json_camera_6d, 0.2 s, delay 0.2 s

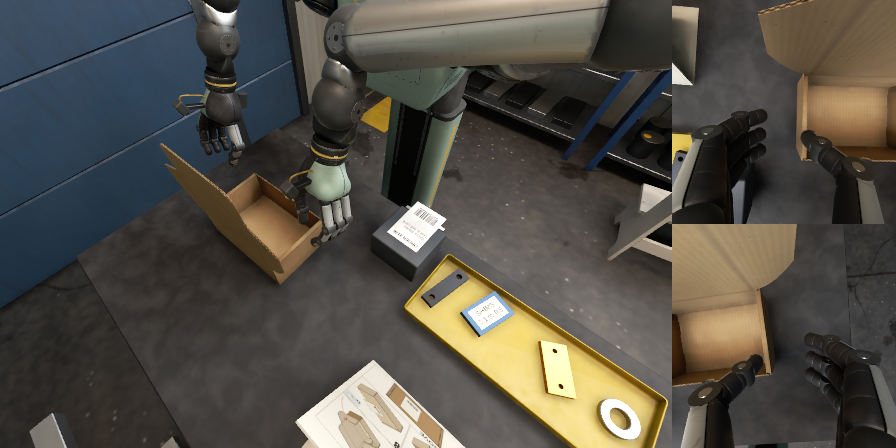R -259 -166 707, -19 74 65, -71 -56 43, 47, tips 0 -33 144, 23 31 146, 0 32 147, -23 31 146. L -42 3 577, -20 75 63, -72 -55 43, 39, tips 0 29 145, 23 -27 146, 0 -28 146, -23 -28 146. Base. Camera 632, -5 -57 -82
{"right": {"position": [-0.259, -0.166, 0.707], "rotation": [-0.675, 0.384, -0.631, -0.714, -0.555, 0.426], "gripper": 0.047, "thumb": [0.000, -0.033, 0.144], "index": [0.023, 0.031, 0.146], "middle": [0.000, 0.032, 0.147], "ring": [-0.023, 0.031, 0.146]}, "left": {"position": [-0.042, 0.003, 0.577], "rotation": [-0.667, 0.369, -0.647, -0.719, -0.547, 0.429], "gripper": 0.039, "thumb": [0.000, 0.029, 0.145], "index": [0.023, -0.027, 0.146], "middle": [0.000, -0.028, 0.146], "ring": [-0.023, -0.028, 0.146]}, "base": [0.000, 0.000, 0.000]}

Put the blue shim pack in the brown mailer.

{"right": {"position": [-0.260, -0.169, 0.708], "rotation": [-0.677, 0.407, -0.614, -0.717, -0.552, 0.426], "gripper": 0.047, "thumb": [0.000, -0.033, 0.144], "index": [0.023, 0.032, 0.146], "middle": [0.000, 0.032, 0.146], "ring": [-0.023, 0.031, 0.146]}, "left": {"position": [-0.039, 0.001, 0.576], "rotation": [-0.676, 0.388, -0.626, -0.716, -0.549, 0.433], "gripper": 0.075, "thumb": [0.000, 0.048, 0.145], "index": [0.023, -0.046, 0.146], "middle": [0.000, -0.046, 0.146], "ring": [-0.023, -0.046, 0.146]}, "base": [0.000, 0.000, 0.000]}
